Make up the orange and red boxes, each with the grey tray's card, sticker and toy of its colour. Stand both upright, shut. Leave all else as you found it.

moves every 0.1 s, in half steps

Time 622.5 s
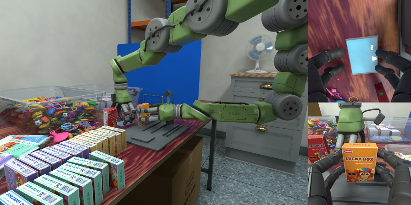C512 R492553449413514548548498588058t518463646i518538647m482537646r482463647e623538421 L467566457504600501568498427058t518537637i518463637m482460638r482541639e511480399

L502490496t500498500i500505499m500507499r500493499e500516496
L502472498t500496500i500507499m500509499r500491500e506526492
L500452496t500497500i500506499m500506500r500493500
L500432490t500500497i500499498m500500497r500500497
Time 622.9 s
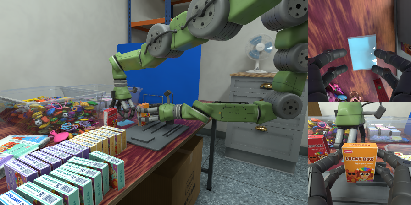C512 R492553449413514548548499588058t518463646i518538647m482537646r482463647e623537421 L466561457504600501568498427047t518533636i518469635m482469636r482532637e512484397

L502416484500502500500t500502501i500499499m500499499r500501499
L509410476498506498500t500503500i500496499m500497498r500504498
L515414464496512498500t500499500i500500499m500499500r500501500
L527428455496518500500t500499497i500498499m500498499r500501498
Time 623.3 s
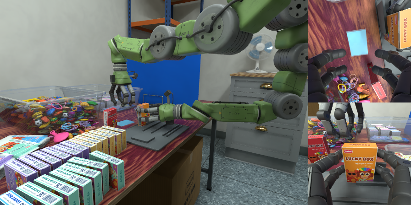C512 R492553449413514548548499588058t518463646i518538647m482537646r482463647e623537421 L467544453504600501565498424051t518535635i518467634m482467634r482533635e515486393

L543450447494522500500
L557478445492526498500
L565500448492528498500
L561516458492524498500
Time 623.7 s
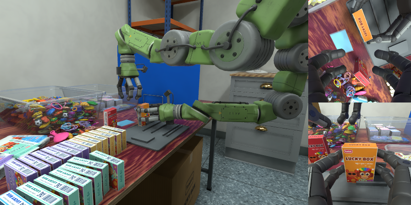C512 R492553448413514548548498588058t518463646i518538647m482537646r482463647e623537421 L478538442503600497550496414052t518534633i518466633m482466634r482534633e524491385

L549524469494518500500
L532524483496510498500
L518518492498504498500
L510510498
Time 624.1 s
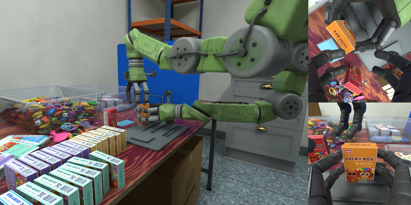C512 R492553448413514548548498588058t518463646i518538647m482537646r482463647e623537421 L485542437503600494543493410052t518534633i518466633m482466634r482534633e529496381

hold
L502500500
hold
hold
L502502498
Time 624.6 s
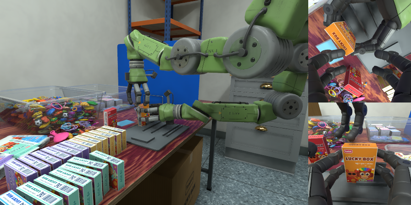C512 R492553448413514548548499588058t518463646i518538647m482537646r482463647e623537421 L486543437503600494543493410052t518534633i518466633m482466634r482534633e529496381

L502504498
L502504498
hold
L500502498
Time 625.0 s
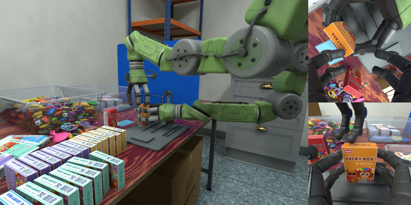C512 R492553448413514548548499588058t518463646i518538647m482537646r482463647e623537421 L486544437503600494543493410052t518534633i518466633m482466634r482534633e529496381

hold
hold
L502500498
hold
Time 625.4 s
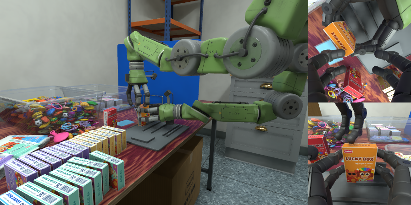C512 R492553448413514548548499588058t518463646i518538647m482537646r482463647e623537421 L486544437503600494543493410052t518534633i518466633m482466634r482534633e529497381

hold
Li500500501
hold
hold
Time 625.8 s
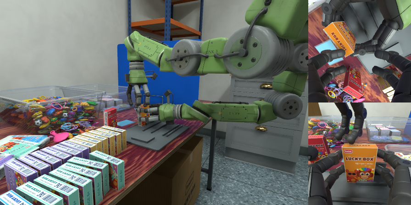C512 R492553448413514548548499588058t518463646i518538647m482537646r482463647e623537421 L486544437503600494543493410052t518534633i518466633m482466634r482534633e529497381

Li500499501
L502502498
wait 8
L500500498
L500498498i500499500
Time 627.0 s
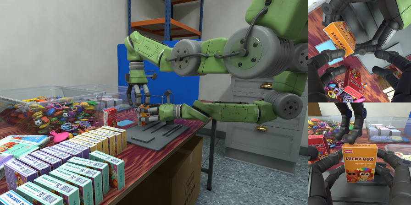C512 R492553448413514548548499588058t518463646i518538647m482537646r482463647e623537421 L486544437503600494543493410052t518534633i518466633m482466634r482534633e529497381

hold
L502496500
L502494500
L502492498
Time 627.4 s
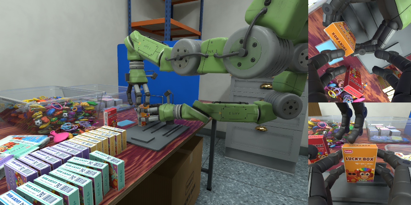C512 R492553448413514548548499588058t518463646i518538647m482537646r482463647e623537421 L486543437503600494543493410052t518534633i518466633m482466634r482534633e529496381

L500494498
L500496498
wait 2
Rt500502500i500496500m500496500r500505500 L502498500
Rt500501500i500498500m500499500r500502500
Rt500499500i500501500m500501500r500499500
Rt500499500i500501500m500501500r500499500
Rt500498500i500502500m500502500r500498500
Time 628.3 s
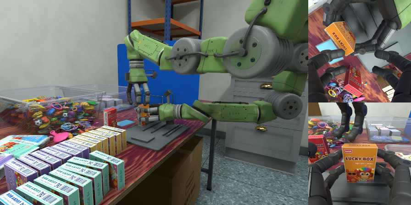C512 R492553448413514548548499588061t518462647i518539647m482538647r482461647e623537421 L486543437503600494543493410052t518534633i518466633m482466634r482534633e529496381

Rt500497500i500503500m500503500r500497500
Ri500502500m500502500
Rr500499500
Rm500501500
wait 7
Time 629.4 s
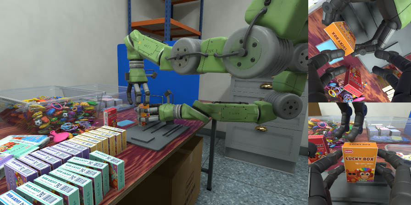C512 R492553448413514548548498588066t518459647i518541647m482541647r482459647e623537421 L486543437503600494543493410052t518534633i518466633m482466634r482534633e529496381

R506498496
R514498492
R524498485
R532498481
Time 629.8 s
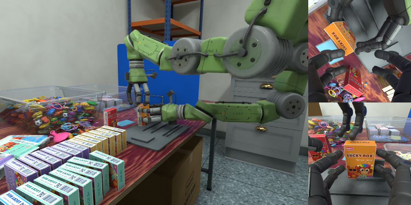C512 R495553446413514548548498588066t518459647i518541647m482541647r482459647e626537421 L486543437503600494543493410052t518534633i518466633m482466634r482534633e529496381

R541496479
R545490477
R551482479
R556472481
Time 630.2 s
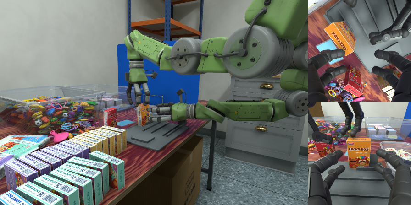C512 R505550442413514548548498588066t518459647i518541647m482541647r482459647e634535423 L486543437503600494543493410052t518534633i518466633m482466634r482534633e529496381

R560466484
R558464485
R544470489
R528478493
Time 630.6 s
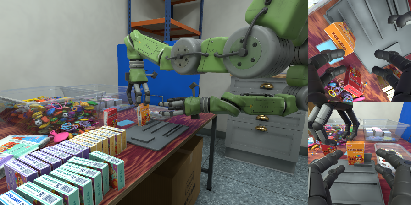C512 R516544440413514548548499588066t518459647i518541647m482541647r482459647e645531428 L486543437503600494543493410052t518534633i518466633m482466634r482534633e529496381

R514490496
hold
hold
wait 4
R500498496
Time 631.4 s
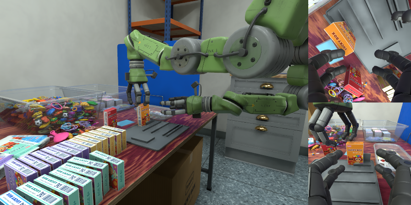C512 R517543440413514548548499588066t518459647i518541647m482541647r482459647e646530429 L486543437503600494543493410052t518534633i518466633m482466634r482534633e529496381

hold
hold
hold
L506498502
L512498504
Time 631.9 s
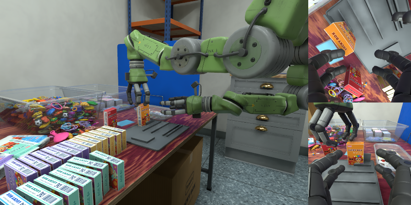C512 R517543439413514548548498588066t518459647i518541647m482541647r482459647e646530429 L486543438503600494543493410052t518534633i518466633m482466634r482534633e529496381

L512500504
R502500498 L510502504
L506502502
L504502500
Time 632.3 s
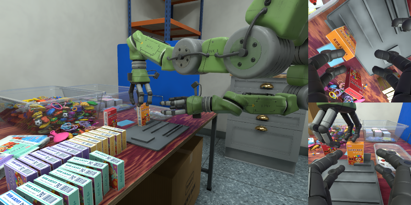C512 R517543439413514548548499588066t518459647i518541647m482541647r482459647e646530429 L488543439503600494543493410052t518534633i518466633m482466634r482534633e530496381

L502502500
L502502498
L502500496502500502500
L504500496502500504500
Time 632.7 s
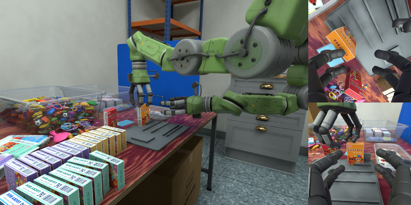C512 R517543439413514548548499588066t518459647i518541647m482541647r482459647e646530429 L488544439503600494543494410052t518534633i518466633m482466634r482534633e531497381

L506500496504500506500
L508500494504500506500i500501500
L508502494504500506500
L506502496504500506500
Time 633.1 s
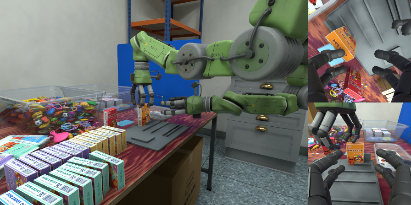C512 R517543439413514548548498588066t518459647i518541647m482541647r482459647e646530429 L489544438498600497543498410052t518534633i518466633m482466634r482534633e533499379

hold
L502500496
Li500499500
hold
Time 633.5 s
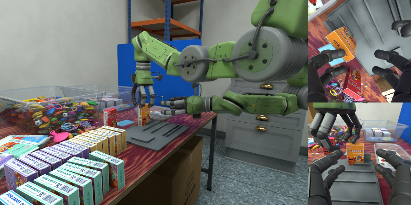C512 R517543439413514548548498588066t518459647i518541647m482541647r482459647e646530429 L490544438497600498543499410052t518534633i518466633m482466634r482534633e534501378

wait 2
Li500500501
L500498498
L500496498
hold
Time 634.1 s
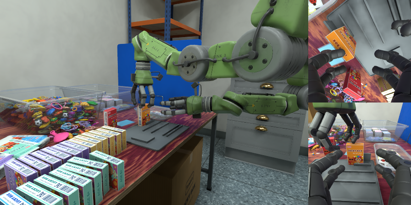C512 R517543439413514548548498588066t518459647i518541647m482541647r482459647e646530429 L490544438497600498543499410052t518534633i518466634m482466634r482534633e534500378

hold
L502496498
hold
hold
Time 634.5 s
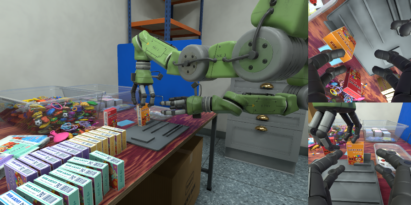C512 R517543439413514548548498588066t518459647i518541647m482541647r482459647e646530429 L490544438497600498543499410052t518534633i518466634m482466634r482534633e534500378

L500496500
L500494500
L500492498
L500488496
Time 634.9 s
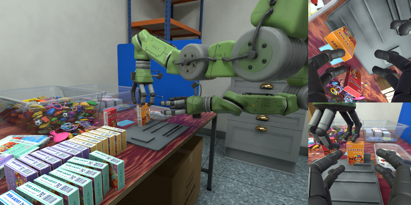C512 R517543439413514548548498588066t518459647i518541647m482541647r482459647e646530429 L490543438497600498543499410052t518534633i518466634m482466634r482534633e534499378

L498480496
L492466492
L484452486
Re500502500 L477440475e490448490
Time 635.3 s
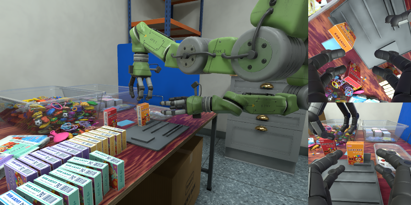C512 R517543439413514548548498588066t518459647i518541647m482541647r482459647e646530429 L487535436497600498543499410052t518534633i518466634m482466634r482534633e533495378

Re500504500 L471434467e490436484
Re500504500 L467432463e488438484
L467436463
L475450471
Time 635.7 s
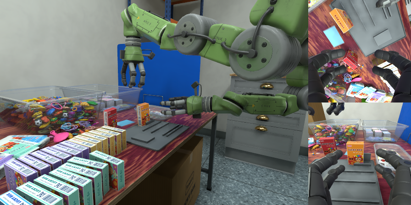C512 R517543439413514548548498588066t518459647i518541647m482541647r482459647e646531429 L480521429497600498543500410052t518534633i518466634m482466634r482534633e530483375

L484466482
L494484490
hold
L500498498
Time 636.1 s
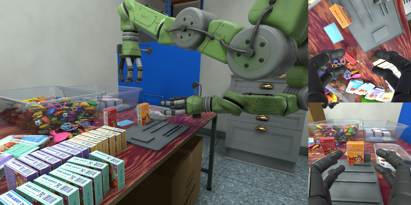C512 R517543439413514548548498588066t518459647i518541647m482541647r482459647e646531429 L479518427497600498543499410052t518534633i518466634m482466634r482534633e529480374

hold
R500500500
R492504502
R480508503498500498500
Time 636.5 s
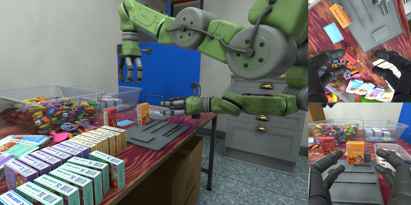C512 R516544440413514548548499588066t518459647i518541647m482541647r482459647e645531428 L479518427497600498543499410052t518534633i518466634m482466634r482534633e529480374

R464518507496500494500
R452526511496500492500
R444528513496500492500
R444528515494500492500
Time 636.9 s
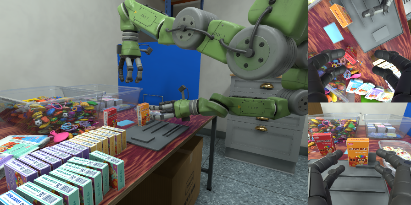C512 R505550442414520548548499587066t518459647i518541647m482541647r482459647e636534424 L479518427497600498543499410052t518534633i518466634m482466634r482534633e529480374

R450520517496500494500
R456512517498500496500
R464506517
R470502515
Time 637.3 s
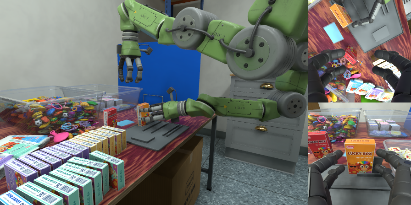C512 R496553446415523548549499587066t518459647i518541647m482541647r482459647e627536421 L479518427497600498543499410052t518534633i518466634m482466634r482534633e529480374

R478500513
R484500510
R488498506
R494498504
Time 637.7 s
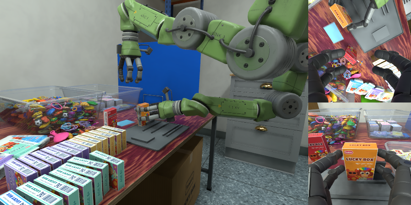C512 R492553448415523547548499587066t518459647i518541647m482541647r482459647e623536421 L479518427497600498543499410052t518534633i518466634m482466634r482534633e529480374

R498498502
hold
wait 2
Rt500505500i500495500m500495500r500505500
hold
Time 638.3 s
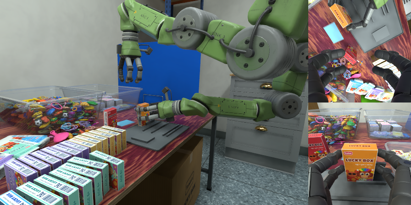C512 R492553449415523547548499587062t518461647i518539647m482539647r482461647e622536421 L479518427497600498543499410052t518534633i518466634m482466634r482534633e529480374

Rt500505500i500495500m500495500r500505500
Rt501500500i500500499m500499500r500500499
Rt500503499i500494499m500495499r500505499
Rm500494499r500506499
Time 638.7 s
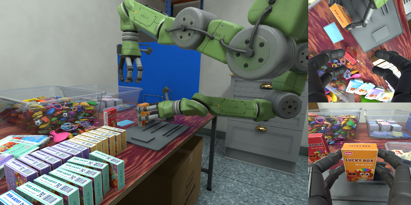C512 R492553449415523547548499587059t519463646i518538646m482537646r482462646e622536421 L479518427497600498543499410052t518534633i518466634m482466634r482534633e529480374

Rt500504500
Ri500495500m500496500
hold
hold
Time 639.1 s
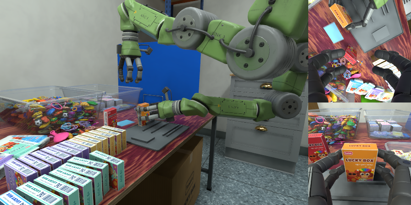C512 R492553449415523547548499587059t519463647i518538647m482537647r482463646e622536421 L479518427497600498543499410052t518534633i518466634m482466634r482534633e529480374

Rm500495500
hold
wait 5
R502500498502500502500
R502500498502498504500
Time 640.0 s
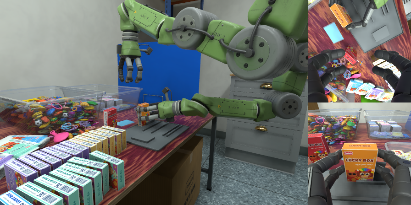C512 R492553448415522547548498588059t519463647i518538647m482537647r482463646e622536421 L479518427497600498543499410052t518534633i518466634m482466634r482534633e529480374

R502500498504498506500
R502500498504500506500
R502500498504500506500
R502500498504500506500
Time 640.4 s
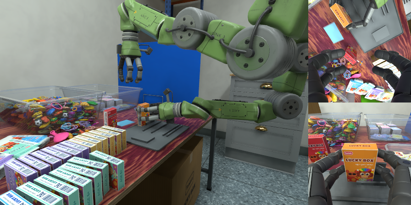C512 R492553448414517547548498588059t519463647i518538647m482537647r482463646e623537421 L479518427497600498543499410052t518534633i518466634m482466634r482534633e529480374

hold
R502500498502500502500
hold
R500500500
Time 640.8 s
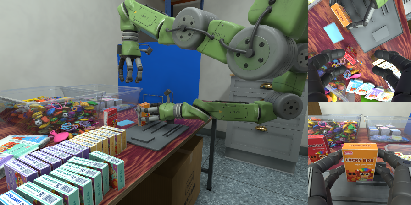C512 R492553448413516548548498588059t519463647i518538647m482537647r482463646e623537421 L479518427497600498543499410052t518534633i518466634m482466634r482534633e529480374

hold
hold
hold
R502500500500500502500
R500500500502500504500
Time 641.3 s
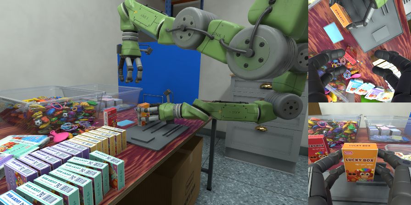C512 R492553448413515548548498588059t519463647i518538647m482537647r482463646e623537421 L479518427497600498543499410052t518534633i518466634m482466634r482534633e529480374

hold
R500500498502500504500
hold
hold
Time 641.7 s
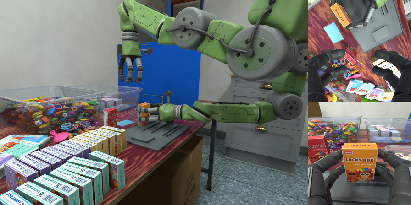C512 R492553448413513548548499588059t519463647i518538647m482537647r482463646e623537421 L479518427497600498543499410052t518534633i518466634m482466634r482534633e529480374

hold
R500498500
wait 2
R500496500
hold
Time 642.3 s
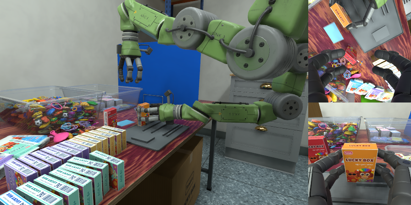C512 R492553448413513548548499588059t519463647i518538647m482537647r482463646e623537421 L479518427497600498543499410052t518534633i518466634m482466634r482534633e529480374

hold
R500498500
R500500500
hold
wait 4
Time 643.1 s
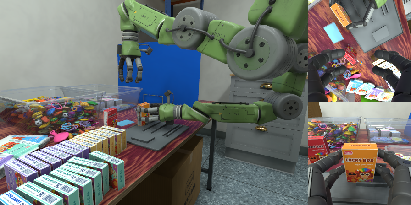C512 R492553448413513548548499588059t519463647i518538647m482537647r482463646e623537421 L479518427497600498543499410052t518534633i518466634m482466634r482534633e529480374

Rt500502500i501497500m501497500r500502500
Rt500501500i500500501m500499500r500501500
Rt500499500i500501500m500501500r500499500
Rt500498500i500502500m500502500r500498500
Rt500497500i500502500m500503500r500498500
Rt500497500i500503500m500503500r500497500
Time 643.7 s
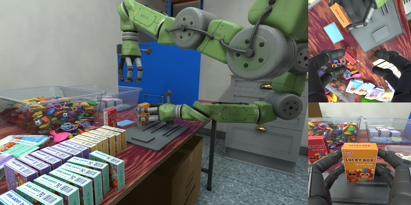C512 R492553449413513548548499588063t519461647i518540647m482538647r482461646e623537421 L479518427497600498543499410052t518534633i518466634m482466634r482534633e529480374

R500500498i500501500m500503500r500498500
Rm500503500r500499500
Rm500503500
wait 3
R504498498
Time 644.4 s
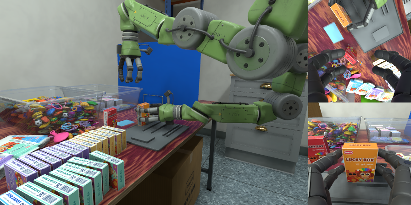C512 R492553448413513548548499588066t519459647i518541647m482541646r482459646e623537421 L479518427497600498543499410052t518534633i518466634m482466634r482534633e529480374

R510498494m500502501
R520498489m500500501
R528496483m500499500
R536494481
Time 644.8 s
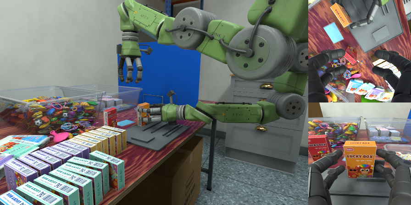C512 R495553446413513548548499588066t519459647i518541647m482542647r482459646e627537421 L479518427497600498543499410052t518534633i518466634m482466634r482534633e529480374

R543490479
R551484479
R558472481
R562464484
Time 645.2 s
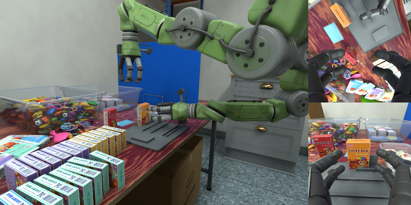C512 R506549442413513548548499588066t519459647i518541647m482541647r482459646e636535424 L479518427497600498543499410052t518534633i518466634m482466634r482534633e529480374

R562462486
R552468487
R538476491
R522484495
